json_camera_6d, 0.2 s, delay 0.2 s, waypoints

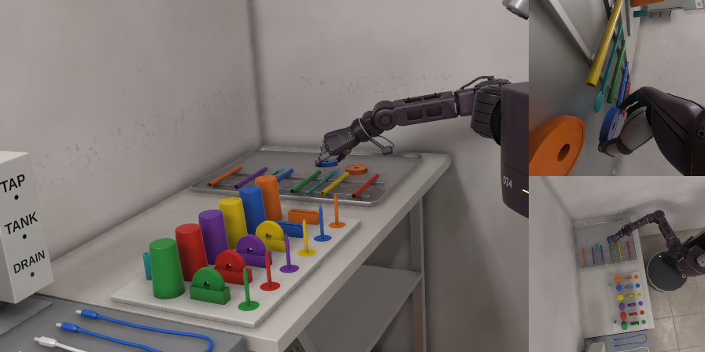R 169 -39 1854, -32 50 81, -87 17 -46, 35, tips 13 6 105, 13 71 105, 5 37 56, -8 34 51, -17 33 46. Base. Camera 555, -9 -95 -29
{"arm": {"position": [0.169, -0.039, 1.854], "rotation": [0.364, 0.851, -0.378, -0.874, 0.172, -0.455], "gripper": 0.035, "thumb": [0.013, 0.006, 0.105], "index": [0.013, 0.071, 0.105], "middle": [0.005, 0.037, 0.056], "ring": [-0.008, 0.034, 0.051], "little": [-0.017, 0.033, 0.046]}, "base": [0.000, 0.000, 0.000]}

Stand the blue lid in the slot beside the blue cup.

{"arm": {"position": [0.145, -0.042, 1.771], "rotation": [0.252, 0.735, -0.629, -0.941, 0.034, -0.337], "gripper": 0.020, "thumb": [0.014, 0.018, 0.104], "index": [0.014, 0.060, 0.105], "middle": [0.005, 0.038, 0.053], "ring": [-0.009, 0.035, 0.047], "little": [-0.017, 0.034, 0.043]}, "base": [0.000, 0.000, 0.000]}
